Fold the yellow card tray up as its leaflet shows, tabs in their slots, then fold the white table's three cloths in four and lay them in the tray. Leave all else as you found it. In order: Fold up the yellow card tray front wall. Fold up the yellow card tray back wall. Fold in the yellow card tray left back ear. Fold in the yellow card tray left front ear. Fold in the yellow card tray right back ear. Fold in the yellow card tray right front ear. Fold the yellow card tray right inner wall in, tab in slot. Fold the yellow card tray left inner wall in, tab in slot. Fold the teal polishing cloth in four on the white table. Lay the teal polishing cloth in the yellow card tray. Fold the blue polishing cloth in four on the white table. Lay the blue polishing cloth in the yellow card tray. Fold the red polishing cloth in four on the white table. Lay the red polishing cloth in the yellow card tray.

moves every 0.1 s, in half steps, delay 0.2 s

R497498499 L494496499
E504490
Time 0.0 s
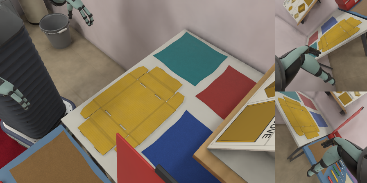C555 R398654348500600500590500456081t513490603i518589604m503590605e330661381 L439645441500600499410500544080t513510603i518411604m503410605e397652500

E515464
E529432
E540407
E543400
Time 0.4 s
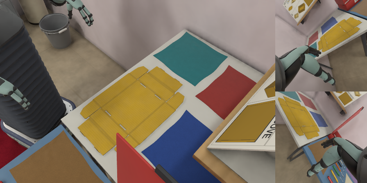C555 R398654348500600500590500456081t513490603i518589604m503590605e330661381 L439645441500600499410500544080t513510603i518411604m503410605e397652500

E536414
E523445
hold
hold
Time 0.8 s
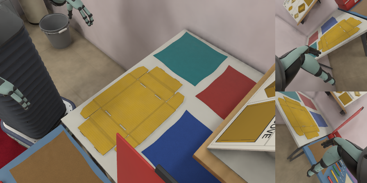C555 R398654348500600500590500456081t513490603i518589604m503590605e330661381 L439645441500600499410500544080t513510603i518411604m503410605e397652500

hold
hold
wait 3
Re500500477
Re493502458
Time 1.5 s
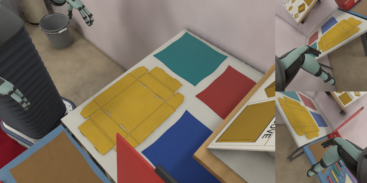C555 R398654348500600500590500456081t513490603i518589604m503590605e330661381 L439645441500600499410500544080t513510603i518411604m503410605e397652500

Re494500462
hold
hold
hold
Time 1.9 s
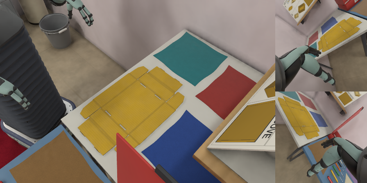C555 R398654348500600500590500456081t513490603i518589604m503590605e327662375 L439645441500600499410500544080t513510603i518411604m503410605e397652500

B501501499
B505504497
B512510493
B519517488
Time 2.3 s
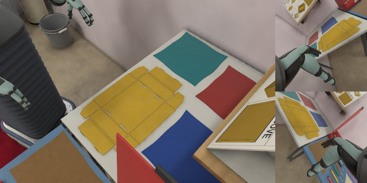C555 R398654348500600500590500456081t513490603i518589604m503590605e327662374 L439645441500600499410500544080t513510603i518411604m503410605e397652500

B526523483
R503500501 B533529479
B539533476
B544536473
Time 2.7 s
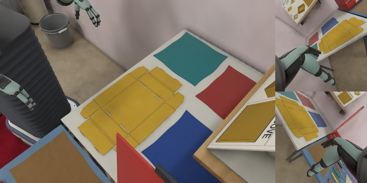C555 R405654348500600500588500453081t513490603i518589604m503590605e336662377 L449644440500600500412500547080t513510603i518411604m503410605e410652500

L497496497 B547540471
B549542469
B551543468
B551543468
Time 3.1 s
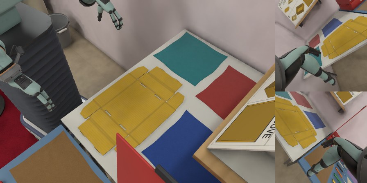C555 R422654347500600500584500446081t513490603i518589604m503590605e355662382 L473645435500600500416500554080t513510603i518411604m503410605e439652498

B550542469
B548540471
B545537472
L492494498 B540534475
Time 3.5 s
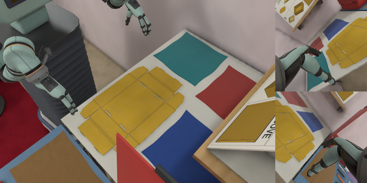C555 R442654345500600500578500438081t513490603i518589604m503590605e378662386 L501645427500600499421500562080t513510603i518411604m503410605e473652493

B534529479
B528524483
B521519487
B514512491
